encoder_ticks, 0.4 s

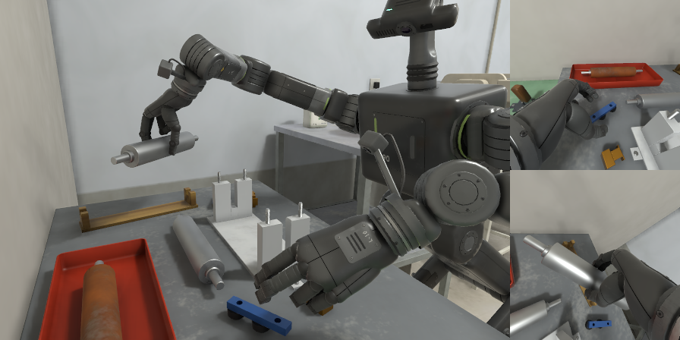R joints 122 26 -99 78 -107 98 -86, 631 -185 181, 1 2 -100, 69 -73 -1, 37, tips 15 22 124, 25 74 125, 7 74 125, -10 42 56, -22 42 51. L joints 83 75 -73 117 65 -40 76, 546 250 83, 21 -59 -78, -97 -23 -9, 60, tips 15 -9 124, 23 -84 126, 6 -85 126, -10 -40 66, -21 -39 59. Torso joints 179. Base. Camera 738 584 340, -39 -88 -27, -92 40 0
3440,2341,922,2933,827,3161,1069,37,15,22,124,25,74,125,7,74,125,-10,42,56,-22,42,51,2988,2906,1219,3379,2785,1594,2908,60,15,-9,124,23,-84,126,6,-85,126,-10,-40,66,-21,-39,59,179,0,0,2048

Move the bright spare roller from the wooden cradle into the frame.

3457,2347,970,3115,854,3140,1067,22,20,63,106,22,49,118,5,51,116,-10,42,57,-21,42,51,2860,3112,1161,3485,2743,1903,3043,60,15,-9,125,23,-84,126,6,-85,126,-10,-40,66,-21,-39,59,179,0,0,2048
